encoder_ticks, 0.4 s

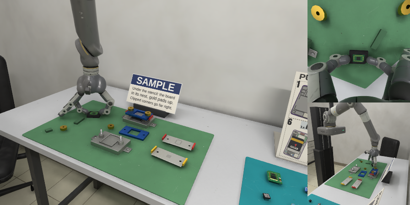R joints 11 63 23 99 -55 33 -93, 592 66 834, 0 0 -100, -60 80 0, 43, tips 0 -35 159, 30 123 159, 0 31 160, -30 122 159. Torso joints 915. Camera 59 -571 1254, 77 49 -41, 56 -83 6
2175,2765,2306,3170,1423,2423,990,43,0,-35,159,30,123,159,0,31,160,-30,122,159,915

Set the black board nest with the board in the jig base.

2185,2735,2312,3191,1436,2431,1003,28,0,-32,157,30,110,169,0,23,158,-30,110,169,915
